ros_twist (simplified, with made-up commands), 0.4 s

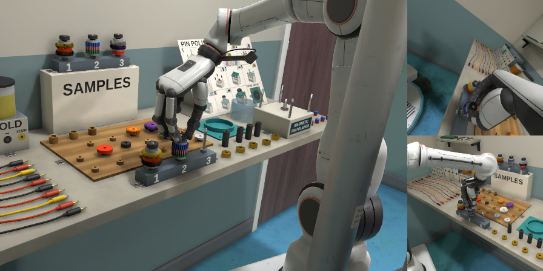R 476 113 96, -2 -1 -100, -7 100 0, 17, tips 21 45 176, 34 82 178, 9 85 178, -14 57 92, -31 56 83. Base. Camera -359 558 463, 80 -49 -36, -49 -87 10

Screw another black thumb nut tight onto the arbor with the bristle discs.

twist: {linear: {x: -0.002, y: 0.001, z: -0.002}, angular: {x: -0.01, y: -0.01, z: -1.50}}
gripper: {position: 0.001}
thumb: {thumb_x: 0.004, thumb_y: 0.028, thumb_z: -0.013}
index: {index_x: -0.002, index_y: -0.015, index_z: -0.006}
middle: {middle_x: 0.000, middle_y: -0.014, middle_z: -0.009}
ring: {ring_x: -0.001, ring_y: 0.001, ring_z: -0.012}
little: {little_x: 0.002, little_y: 0.003, little_z: -0.010}
cmd_vel: {linear: {x: 0.000, y: 0.000}, angular: {z: 0.000}}
